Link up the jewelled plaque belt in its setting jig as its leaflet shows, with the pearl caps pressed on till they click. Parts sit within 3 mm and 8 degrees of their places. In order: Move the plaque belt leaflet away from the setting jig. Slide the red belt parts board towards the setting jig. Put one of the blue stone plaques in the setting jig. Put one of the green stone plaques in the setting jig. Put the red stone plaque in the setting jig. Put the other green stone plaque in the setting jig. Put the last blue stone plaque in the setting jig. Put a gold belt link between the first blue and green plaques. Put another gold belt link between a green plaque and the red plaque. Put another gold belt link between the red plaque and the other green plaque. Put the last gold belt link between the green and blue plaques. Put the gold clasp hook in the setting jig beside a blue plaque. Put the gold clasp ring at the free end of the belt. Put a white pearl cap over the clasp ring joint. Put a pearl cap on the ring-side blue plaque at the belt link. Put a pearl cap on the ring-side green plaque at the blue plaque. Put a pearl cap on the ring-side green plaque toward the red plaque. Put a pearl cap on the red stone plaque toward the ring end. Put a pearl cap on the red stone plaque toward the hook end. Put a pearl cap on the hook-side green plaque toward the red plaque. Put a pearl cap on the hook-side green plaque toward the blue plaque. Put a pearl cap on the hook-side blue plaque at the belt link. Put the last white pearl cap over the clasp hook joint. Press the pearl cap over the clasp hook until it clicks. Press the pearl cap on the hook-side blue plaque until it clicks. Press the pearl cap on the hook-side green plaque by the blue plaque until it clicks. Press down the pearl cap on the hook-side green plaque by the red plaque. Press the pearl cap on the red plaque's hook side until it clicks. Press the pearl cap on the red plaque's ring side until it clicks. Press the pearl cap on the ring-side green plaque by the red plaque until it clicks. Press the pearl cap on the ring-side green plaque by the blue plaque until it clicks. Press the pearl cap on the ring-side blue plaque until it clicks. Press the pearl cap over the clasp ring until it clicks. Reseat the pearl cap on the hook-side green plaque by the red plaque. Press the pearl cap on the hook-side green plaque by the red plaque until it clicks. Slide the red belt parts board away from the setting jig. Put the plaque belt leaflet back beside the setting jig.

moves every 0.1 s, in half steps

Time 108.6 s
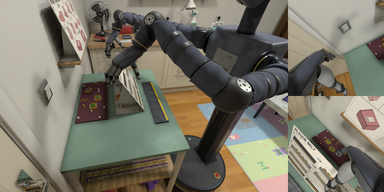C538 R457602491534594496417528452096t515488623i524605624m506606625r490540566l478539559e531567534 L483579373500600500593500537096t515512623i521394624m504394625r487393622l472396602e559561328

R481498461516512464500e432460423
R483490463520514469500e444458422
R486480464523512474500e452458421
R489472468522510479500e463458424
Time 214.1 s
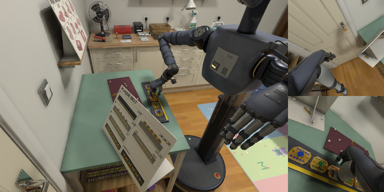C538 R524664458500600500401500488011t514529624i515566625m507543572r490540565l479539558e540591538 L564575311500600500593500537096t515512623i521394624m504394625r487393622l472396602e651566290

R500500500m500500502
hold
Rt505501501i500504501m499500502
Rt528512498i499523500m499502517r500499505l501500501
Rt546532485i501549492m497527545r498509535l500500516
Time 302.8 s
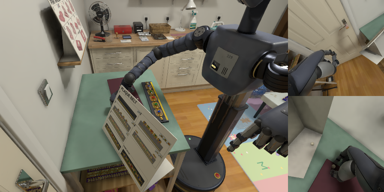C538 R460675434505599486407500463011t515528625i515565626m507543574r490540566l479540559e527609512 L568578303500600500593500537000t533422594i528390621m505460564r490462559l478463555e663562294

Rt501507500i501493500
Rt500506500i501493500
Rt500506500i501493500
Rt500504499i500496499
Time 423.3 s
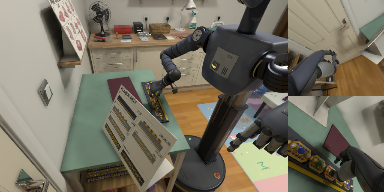C538 R523663454497594534401501486011t515528624i515565625m506544574r490540566l479539560e545620523 L568578303500600500593500537000t533422594i528390621m505460564r490462559l478463555e663563294

R498504482522502505500e584604436
R501506487524504505500e657632416
R506510501530508504500e656608408
R507510503534508505500e604564413
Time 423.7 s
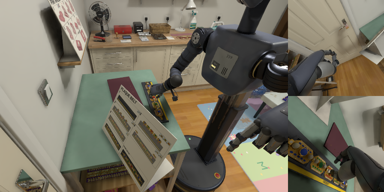C538 R523664452496587550401501490011t515529624i515565625m506544574r490540566l479539560e570642506 L569578303500600500593500537000t533422594i528390622m505460564r490462559l478463555e663563294

R501510496536506504500e561538425
R498514490530504506500e540524440
R500522490521502503500e528514461
R503528493511500502500e528508477
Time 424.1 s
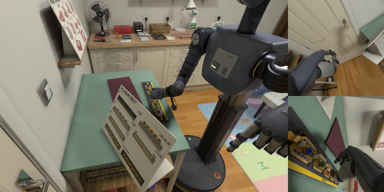C538 R523667451496574567400501494011t515529624i515565625m506544574r490540566l479539560e579648493 L568578302500600500593500537000t533422594i528390621m505460564r490462559l478463555e663563294

R502532498504500501500e534506486
R500532500e537504490
R500526500e531504491
R500518500e520502496
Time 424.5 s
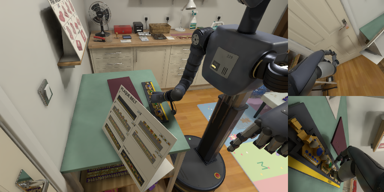C538 R524673451496573568400500494011t515529624i515565625m506544574r490540566l479539560e586649490 L569578303500600500593500537000t533422594i528390621m505460564r490462559l478463555e663563294

hold
hold
hold
Rt500505500i501495500
hold
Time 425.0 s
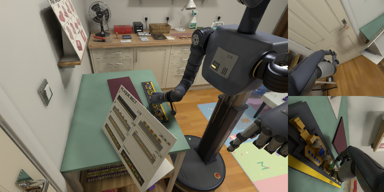C538 R524674451496573568400500494010t515529624i515565625m506544574r490540566l479539560e587649490 L568578303500600500593500537000t533422594i528390622m505460564r490462559l478463555e663563294

Rt500505500i501495500
Rt500504500i500495500
Rt500504500i500495500
Rt500501500i500498500
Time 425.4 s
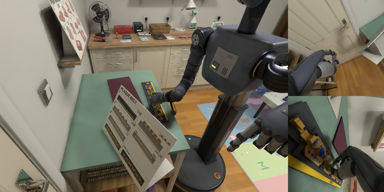C538 R524674451496573568400500494003t515534625i516560626m506544574r490540566l479539560e587649490 L568578303500600500593500537000t533422594i528390622m505460564r490462559l478463555e663563294

Rt501505498i501495498m500500499r500500499l500500499
Rt501509497i501492497m500500497r500500497l500500497
Rl501500497
Rt501509497i501492497m500500497r500500497
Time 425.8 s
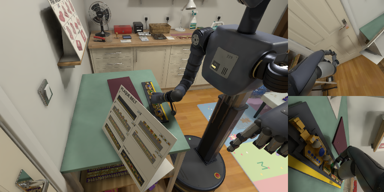C538 R524674451496573568400500494001t515535624i516558625m506544572r490540564l479539557e587649490 L568578303500600500593500537000t533422594i528390622m505460564r490462559l478463555e663563294

Rm500500497r500500497l501501498
Rm500500497l501500498
R500492500m500500497r500500497l500500498
R500476498m500500497r500500497l500500498
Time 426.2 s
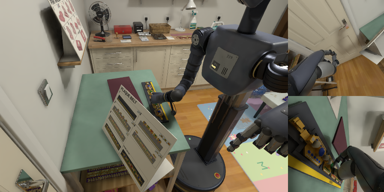C538 R524673451496573568400500494001t515535624i516558625m506544568r490540561l479540555e587649490 L568578303500600500593500537000t533422594i528390622m505460564r490462559l478463555e663563294

R495462497496500501500
R485458497490500500500m500500497r500501497l500501498
R475466497479500498500
R465480498469500497500m500500497l500501498
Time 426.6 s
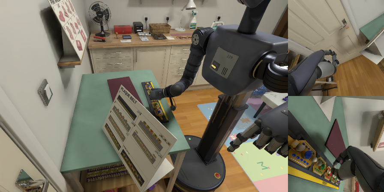C538 R521666450496578562400500494001t515535624i516558625m507544565r490541558l479540552e585650489 L569578303500600500593500537000t533422594i528390621m505460564r490462559l478463555e663563294

R460492497463500498500
R458498497463500498500m500501498r499501499l500501499
R456498495463500498500
R456498495461500499500
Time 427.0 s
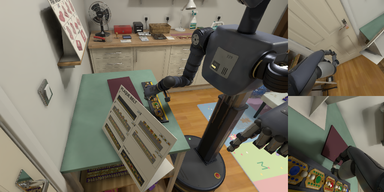C538 R512665448498592539400501494001t515535624i516558625m507545563r490542556l478542551e584649489 L568578303500600500593500537000t533422594i528390621m505460564r490462559l478463555e663563294

R456498495461500499500r500502499
R456500495461500499500
R456500495461500499500e492498510
R458500497461500499500e492496512
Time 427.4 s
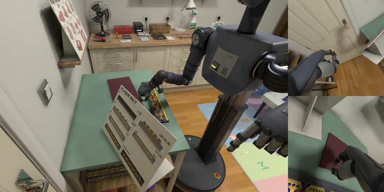C538 R503665446500599511400501493001t515535624i516558625m507545563r490543556l478542551e583649491 L568578303500600500593500537000t533422594i528390622m505460564r490462559l478463555e663563294

R456500497461500499500
R456502495461502499500
R456502495461502499500
R458502495461500499500
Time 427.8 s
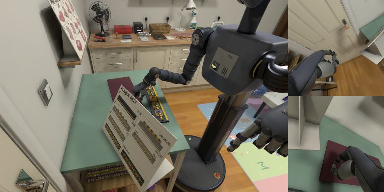C538 R493666444502598482400500494001t515535624i516558625m507545563r490543556l478542551e582649492 L568578303500600500593500537000t533422594i528390621m505460564r490462559l478463555e663563294

R462506496465500500500
R469516499473500500500
R479526498482500500500
R489536498
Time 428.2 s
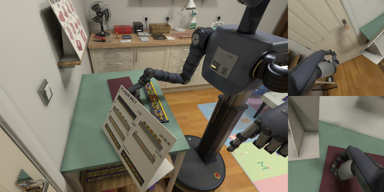C538 R487668442502593462400500494001t515535624i516558625m507545563r490543556l478542551e580649492 L568578303500600500593500537000t533422594i528390622m505460564r490462559l478463555e663563294

R498534500
R502518500500500500500
hold
hold
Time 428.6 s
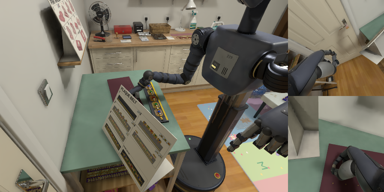C538 R486673442502592461400500494001t515535624i516558625m507545563r490543556l478542551e582649492 L568578303500600500593500537000t533422594i528390622m505460564r490462559l478463555e663563294

hold
R500502502492500500500
R499504504484500500500
R499506506477500499500
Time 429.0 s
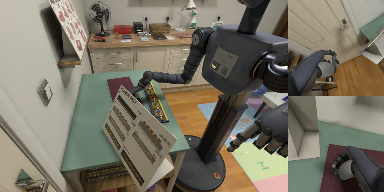C538 R486673442503589454400500494001t515535624i516558625m507545563r490543556l478542551e583649493 L568578303500600500593500537000t533422594i528390621m505460564r490462559l478463555e663563294

R499506504475500497500
R499506504479500498500
R501506504485500499500
R500510502492502500500
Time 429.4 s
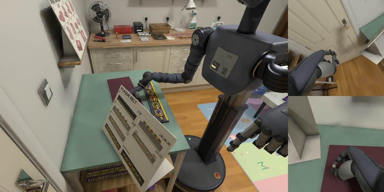C538 R486675443504582443400500494001t515535624i516558625m507545563r490543556l478542551e585648495 L568578303500600500593500537000t533422594i528390621m505460564r490462559l478463555e663563294

R500512500
R500508500
hold
hold
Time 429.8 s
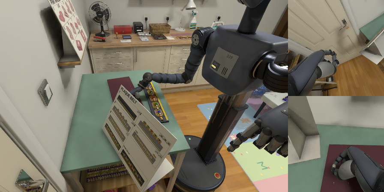C538 R486676443503581442400500494001t515535624i516558625m507545563r490543556l478542551e585648495 L569578303500600500593500537000t533422594i528390622m505460564r490462559l478463555e663563294

Rt500504499i501496499
Rt499500500i500499500
Rt500498500i500501500
Rt500497500i500502500
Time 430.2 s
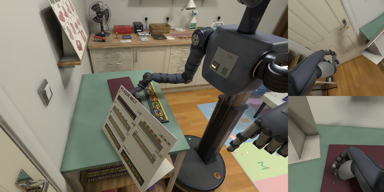C538 R486676443503581442400500494002t516535624i516559625m507545563r490543556l478542551e585648495 L568578303500600500593500537000t533422594i528390622m505460564r490462559l478463555e663563294

Rt500495500i500503499
Ri499503499
Rt499495501i499503500
hold
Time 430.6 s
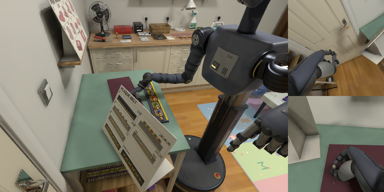C538 R486676443503581442400500494007t516532623i515562624m507545563r490543556l478542551e585648495 L568578303500600500593500537000t533422594i528390621m505460564r490462559l478463555e663563294

R502490500502498500500t499495501
R500472502504500499500t498496500
R499462504511500502500t499498500i500501500m500500502r500499502l500499501
R498470502525500501500t500501500m500497504r500496503l501497503
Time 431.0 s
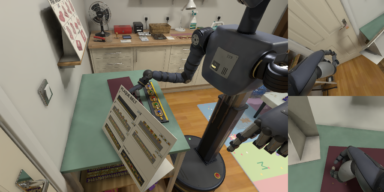C538 R486671444503585447400500494012t515528624i515564625m507545564r490543557l478541552e584648495 L568578303500600500593500537000t533422594i528390621m505460564r490462559l478463555e663563294

R500478500533502501500t500501500i500501500m500500505r500499505l501498505
R500482500535502502500i500501500m500498505r500499503l500499503
R500484500537502502500m500500507r500501505l500500502
R500484500537502502500r500499505l500500502
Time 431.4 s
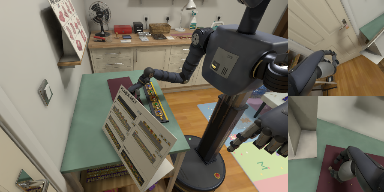C538 R486668444502595468400500496010t515529624i515565625m507543570r490541561l478539555e579648493 L568578303500600500593500537000t533422594i528390621m505460564r490462559l478463555e663563294

R500484502537502502500m499501504
R500486502535502500500r500500502
R498488502531502501500m500500501r500500501l501500502
R498490502525500501500m500500501r500500501
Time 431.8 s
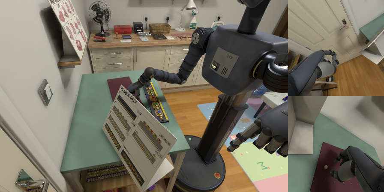C538 R486665446500600495400500497011t515529624i515565625m506543573r490540565l479539558e573648491 L568578303500600500593500537000t533422594i528390622m505460564r490462559l478463555e663563294

R500494502516500500500
Rl500500501
Rl500500501
R500500500
hold
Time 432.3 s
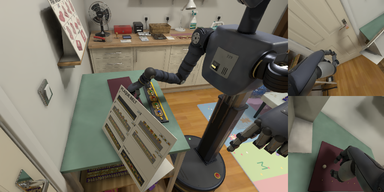C538 R486664446500600500400500497011t515529624i515565625m506543574r490540566l479539559e571647490 L568578303500600500593500537000t533422594i528390621m505460564r490462559l478463555e663563294

R501510494
R500526484
R500538480
R498538482
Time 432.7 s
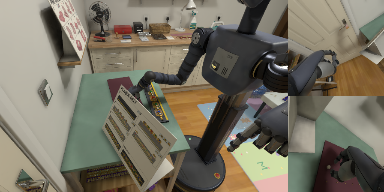C538 R486670443500600500400500497011t515529624i515565625m506543574r490540566l479539559e572648488 L568578303500600500593500537000t533422594i528390621m505460564r490462559l478463555e663563294

R499536488
R501530494
R500520498
R500510500
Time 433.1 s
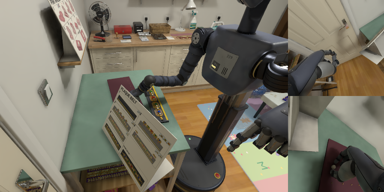C538 R486675442500600500400500497011t515529624i515565625m506543574r490540566l479539559e574648488 L568578303500600500593500537000t533422594i528390621m505460564r490462559l478463555e663563294

hold
hold
Rt500503500i500497500
Rt500504500i500496500
Rt500504500
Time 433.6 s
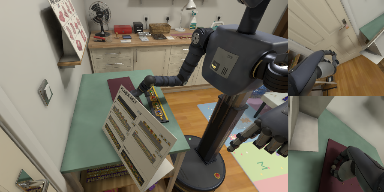C538 R486675442500600500400500497007t515532624i515564625m506543574r490540566l479539559e574649488 L568578303500600500593500537000t533422594i528390621m505460564r490462559l478463555e663563294

Rt500504500i500495500
Rt500503500i500495500
Rt500503500i500495500
Rt500503500i501493499
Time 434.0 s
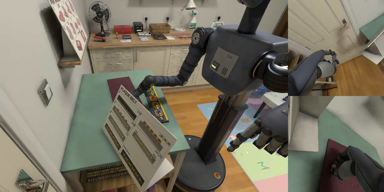C538 R486675442500600500400500497002t515535624i515561626m506543574r490540566l479539559e574648488 L568578303500600500593500537000t533422594i528390621m505460564r490462559l478463555e663563294

Rt500504500i501493499
Rt500501500i501496499
Rt501506498i501492498m500500499r500500499l500500499
Rt501510496i502488496m500500497r500500497l501500497
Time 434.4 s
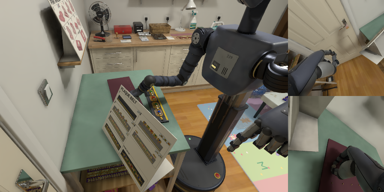C538 R486675442500600500400500497001t515535624i516559626m506543574r490540566l479539559e574649488 L568578303500600500593500537000t533422594i528390621m505460564r490462559l478463555e663563294

Rt501512496i502488496
R500496502t501512496i502487495m500500497r500500497l501501497
R500476500m500500497r500500497l501500498
R504454501m500500497l500500498
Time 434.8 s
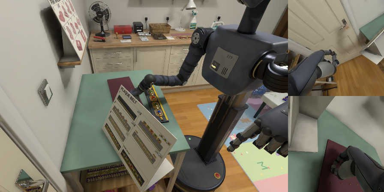C538 R486672442500600500400500497000t515536624i516558625m506544570r490540562l479540555e574648488 L568578303500600500593500537000t533422594i528390621m505460564r490462559l478463555e663563294

R526448508i502488496m500500497r500500497l500500498
R553456517
R577474526m500500497r500501497l500501498
R591490531
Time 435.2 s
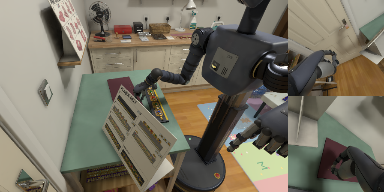C538 R496665445500600500400500497000t515536624i516558626m506544567r490540559l479540553e579649491 L568578302500600500593500537000t533422594i528390621m505460564r490462559l478463555e663563294

R595500532
R595502532m500500497r500501498l500501498
R592506529
R584512526e586472544
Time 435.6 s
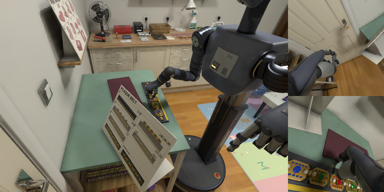C538 R516665452499600500400499497000t515536624i516558626m506544564r490541557l478541551e600646500 L568578303500600500593500537000t533422594i528390622m505460564r490462559l478463555e663563294

R557524518m500501499r499501499
R529532510
R509524502
R500510500
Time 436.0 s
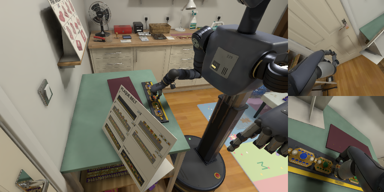C538 R524670454500600500400500497001t515536624i516558626m506545563r490542556l478541551e609642505 L568578303500600500593500537000t533422594i528390621m505460564r490462559l478463555e663563294

hold
hold
R500502500
R500504498
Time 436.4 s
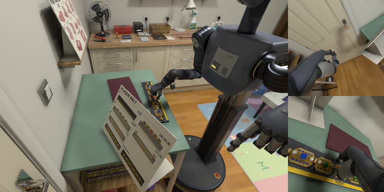C538 R524670454500600500400500497001t515536624i516558626m506545563r490542556l478541551e609642505 L569578303500600500593500537000t533422594i528390622m505460564r490462559l478463555e663563294

hold
hold
R500500500
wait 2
R498502500
hold
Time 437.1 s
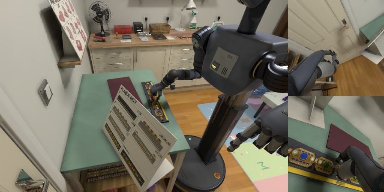C538 R524671454500600500400500497001t515536624i516558626m506545563r490542556l478541551e609642505 L568578303500600500593500537000t533422594i528390621m505460564r490462559l478463555e663563294

R498504500
R500506502
R500510502
R500510500
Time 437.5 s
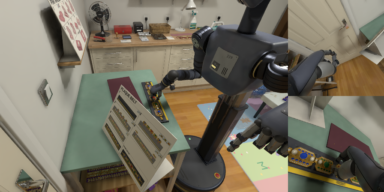C538 R524672454500600500400500497001t515536624i516558626m506545563r490542556l478541551e610642505 L568578303500600500593500537000t533422594i528390622m505460564r490462559l478463555e663563294

hold
R500502500
hold
hold
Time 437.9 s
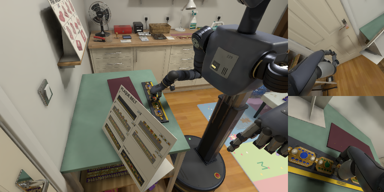C538 R524673454500600500400500497001t515536624i516558626m506545563r490542556l478541551e610642505 L568578303500600500593500537000t533422594i528390622m505460564r490462559l478463555e663563294

Rt501506498i501494498
Rt500501500i500499500
Rt500499500i500502500
Rt500497500i500503500
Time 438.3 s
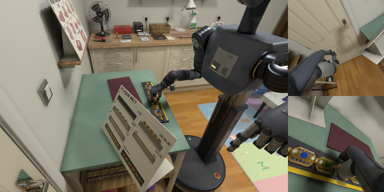C538 R524673454500600500400500497003t515534624i516560626m506545563r490542556l478541551e610642505 L568578303500600500593500537000t533422594i528390622m505460564r490462559l478463555e663563294

Rt500496500i499504500
Rt500494500i499506500m500500502r500499502l500499501
Rt500496500i499504500m500501504r501497503l501497503
Rm500500505r500499506l501498505
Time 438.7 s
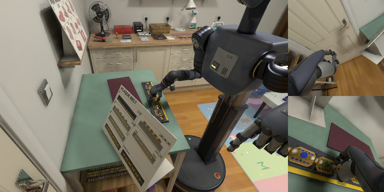C538 R524673454500600500400500497012t514529624i515565626m507545566r490540558l479539553e610642505 L568578303500600500593500537000t533422594i528390622m505460564r490462559l478463555e663563294

Rm500497506r500499504
Rm500498506r500500503
R500488500r500500502l500501503
R500470500498498502500m500501503r500500502
